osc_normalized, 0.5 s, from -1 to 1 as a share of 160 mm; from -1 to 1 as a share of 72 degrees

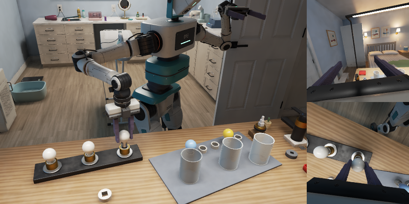R 210 -575 111, 0 0 -100, 45 90 0, 49. L 424 203 536, 84 -53 -7, -53 -85 3, 128. Base. Camera 800 -1173 735, -52 71 -48, 80 60 2

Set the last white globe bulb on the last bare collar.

[-0.002, 0.000, -0.096, 0.000, 0.001, -0.239, 0.32, 0.000, 0.000, 0.000, 0.000, 0.000, 0.000, -1.00, 0.000, 0.000, 0.000]
